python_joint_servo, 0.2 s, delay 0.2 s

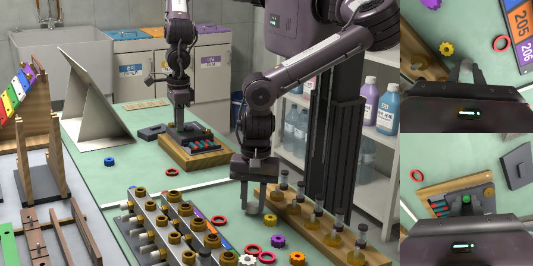R joints 94 12 -112 87 -69 5 -5, 472 -15 87, 0 0 -100, -15 -99 0, 23. L joints 92 66 -122 91 -60 0 -10, 449 404 24, 1 -1 -100, 81 -59 1, 29. Torso joints 755. Base. Camera 981 1291 613, -38 -85 -37, -91 40 0
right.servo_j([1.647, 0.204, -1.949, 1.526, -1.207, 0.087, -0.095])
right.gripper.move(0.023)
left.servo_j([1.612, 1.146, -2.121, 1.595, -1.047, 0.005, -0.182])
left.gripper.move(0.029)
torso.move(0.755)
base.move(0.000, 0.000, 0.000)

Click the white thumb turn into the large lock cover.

right.servo_j([1.692, 0.343, -1.966, 1.617, -1.210, 0.096, -0.216])
left.servo_j([1.689, 1.115, -2.033, 1.777, -1.208, -0.029, 0.060])
left.gripper.move(0.011)
torso.move(0.762)
